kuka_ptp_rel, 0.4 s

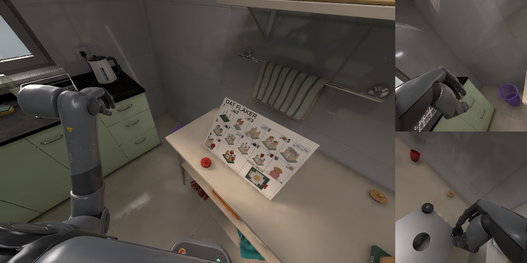R joints -49 31 62 117 67 -69 -9, 159 -680 170, 0 0 -100, 87 -50 0, 11, tips 17 26 123, 25 61 125, 6 45 63, -14 43 56. L joints 10 20 22 136 14 -93 9, 500 421 317, 32 10 -94, -91 -24 -34, 14, tips 16 -31 123, 25 -62 124, 6 -62 124, -13 -40 66. Torso joints 694. Base. Camera 128 13 648, 68 11 -73, 16 -99 0

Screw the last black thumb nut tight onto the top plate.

R: PTP_REL {A1 -0.15, A2 -0.41, A3 -0.21, A4 1.00, A5 -0.43, A6 -0.05, A7 0.63}
R: GRIP(0.0)
L: PTP_REL {A1 0.00, A2 0.01, A3 0.05, A4 -0.10, A5 0.05, A6 0.07, A7 -0.04}
L: GRIP(14.3)
SET_base({forward -0.1, left 0.0, turn_left -0.05})
